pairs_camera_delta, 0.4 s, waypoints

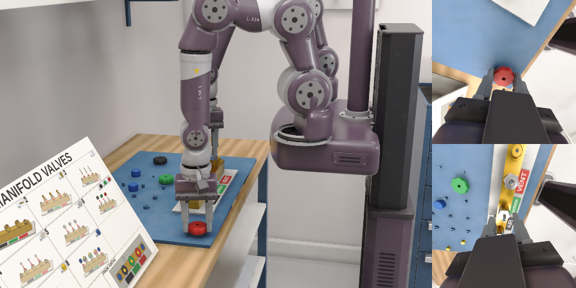R -28 23 1484, 2 95 30, 99 -6 12, 38. L -43 190 1250, 2 95 30, 100 -2 1, 43. Base. Camera 590, -2 -95 -30

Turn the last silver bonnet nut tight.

R: position x=-29 y=-48 z=+77 rotation rx=-0.6 ry=-17.2 rz=-5.4 grip=+19 | L: position x=+9 y=-133 z=+69 rotation rx=-0.5 ry=-2.2 rz=-0.6 grip=-6 | base forward=+0 left=+0 turn_left=+0.0
